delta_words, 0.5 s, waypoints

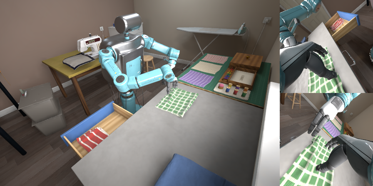R 195 567 821, 2 100 1, 65 -2 76, 75, tips 15 2 124, 22 92 125, 4 92 125. L 176 567 950, -1 100 -2, 53 2 85, 75, tips 15 -2 124, 21 -92 126, 4 -92 126. Base. Camera 1461, -4 58 81, 100 7 0

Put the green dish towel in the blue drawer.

R right 1 down 1 near 1 tipaway 0 open 1t500500500i500500500m500500500 L right 1 down 1 near 1 tipaway 0 open 1t500500500i500500500m500500500 B567495505
